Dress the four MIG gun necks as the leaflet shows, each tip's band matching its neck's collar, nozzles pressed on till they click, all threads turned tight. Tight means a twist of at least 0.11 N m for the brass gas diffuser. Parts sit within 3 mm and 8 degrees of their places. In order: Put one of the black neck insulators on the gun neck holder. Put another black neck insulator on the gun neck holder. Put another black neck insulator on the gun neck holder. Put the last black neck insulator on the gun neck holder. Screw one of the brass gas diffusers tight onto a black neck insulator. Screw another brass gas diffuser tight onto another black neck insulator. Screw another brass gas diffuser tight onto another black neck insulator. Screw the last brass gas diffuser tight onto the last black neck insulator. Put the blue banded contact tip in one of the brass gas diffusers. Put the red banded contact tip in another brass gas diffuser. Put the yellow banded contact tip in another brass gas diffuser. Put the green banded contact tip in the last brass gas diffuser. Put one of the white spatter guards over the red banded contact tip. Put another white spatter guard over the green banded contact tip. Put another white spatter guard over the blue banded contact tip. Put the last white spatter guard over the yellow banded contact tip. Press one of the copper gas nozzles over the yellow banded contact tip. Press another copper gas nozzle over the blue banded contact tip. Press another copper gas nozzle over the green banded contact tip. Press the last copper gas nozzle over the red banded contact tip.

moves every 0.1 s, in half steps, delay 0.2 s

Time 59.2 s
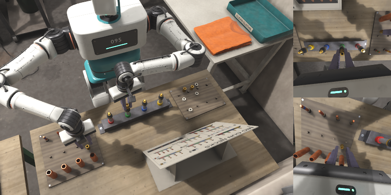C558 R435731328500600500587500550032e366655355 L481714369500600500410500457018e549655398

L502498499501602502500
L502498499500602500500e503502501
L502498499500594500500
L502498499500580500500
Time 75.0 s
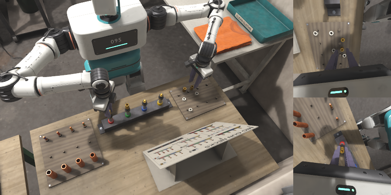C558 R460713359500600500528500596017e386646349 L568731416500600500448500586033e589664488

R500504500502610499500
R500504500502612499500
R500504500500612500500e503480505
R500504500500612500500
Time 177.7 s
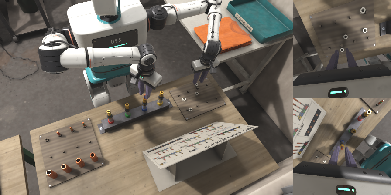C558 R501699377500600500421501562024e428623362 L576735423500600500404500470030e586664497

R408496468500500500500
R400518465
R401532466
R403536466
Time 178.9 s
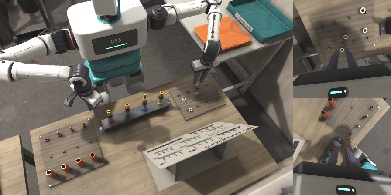C558 R442708358501600500421501562027e369634359 L576735423500600500404500470030e586663497

R401534466e420548552
R402534464
R407534466
R411532468
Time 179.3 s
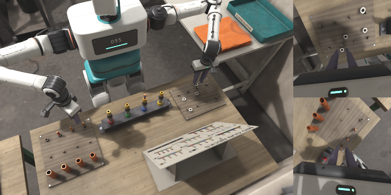C558 R420716350501600500421501562027e349645369 L576735423500600500404500470030e586663497

R424528473
R442526480
R463522486
R481518491
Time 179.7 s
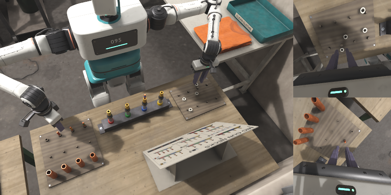C558 R402723344501600500421501562027e337658381 L576735423500600500404500470030e586664497

R494512496
R499506498
R500502500
R500502500
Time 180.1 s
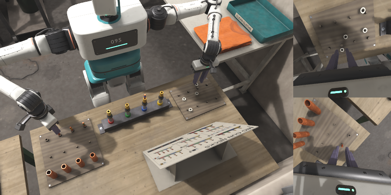C558 R398726343500600500421500562027e335661384 L576735423500600500404500470030e586664497

hold
hold
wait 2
R500508500
R500520500
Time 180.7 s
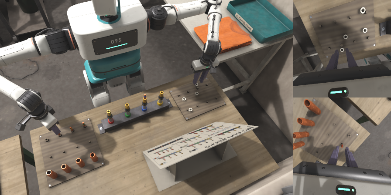C558 R398727343500600500421500562027e335661384 L576735423500600500404500470030e586664497

R500532500
R500538500
R500536500
R500528500
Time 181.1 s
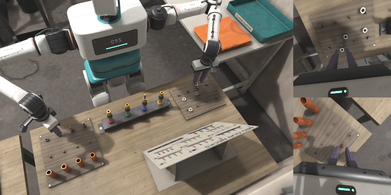C558 R398732343500600500421500562027e335661384 L576735423500600500404500470030e586664497

R500518500
R502512499
hold
hold
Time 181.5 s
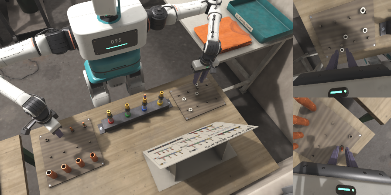C558 R398737343500600500421500562027e335662384 L576735423500600500404500470030e586664497

R500500500500500500473
hold
hold
hold
hold
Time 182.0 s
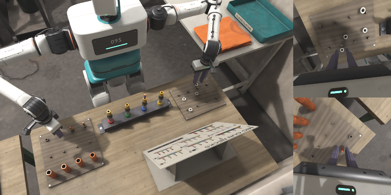C558 R398738343500600500421500562023e336662383 L576735423500600500404500470030e586664497

hold
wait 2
R500486500
R500470500
R505450502
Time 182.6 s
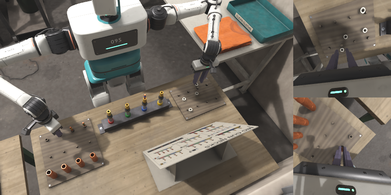C558 R398738343500600500421500562009e336662383 L576735423500600500404500470030e586664497

R516436506
R537428509
R558426515
R575436520
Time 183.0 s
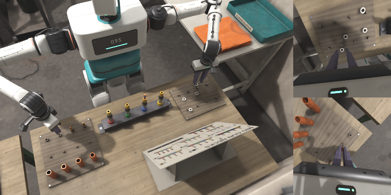C558 R400728343500600500421500562009e336660383 L576735423500600500404500470030e586664497

R586448524
R589456525e560442448
R589456525e567440454
R590456524e570446457
